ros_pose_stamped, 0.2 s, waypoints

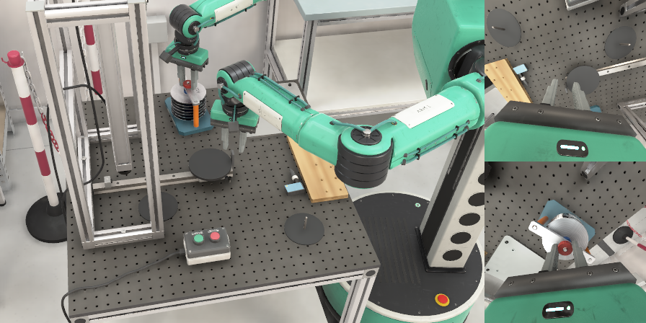R 773 -92 125, 0 0 -100, 91 -41 0, 28. L 636 216 176, 0 0 -100, 98 -22 0, 30. Base. Camera 651 1314 1231, -2 -70 -71, -100 -1 4
right_pose: {position: {x: 0.7726, y: -0.0923, z: 0.1253}, orientation: {x: -0.839, y: -0.544, z: 0.001, w: 0.002}}
right_gripper: {position: 0.0276}
left_pose: {position: {x: 0.6362, y: 0.2160, z: 0.1762}, orientation: {x: 0.781, y: 0.624, z: 0.000, w: 0.002}}
left_gripper: {position: 0.0305}
base: {forward: 0.0000, left: 0.0000, turn_left: 0.000}

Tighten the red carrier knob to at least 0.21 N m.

right_pose: {position: {x: 0.7732, y: -0.0918, z: 0.1253}, orientation: {x: -0.944, y: -0.329, z: 0.001, w: 0.002}}
right_gripper: {position: 0.0000}
left_pose: {position: {x: 0.6363, y: 0.2160, z: 0.1761}, orientation: {x: 0.781, y: 0.624, z: 0.000, w: 0.002}}
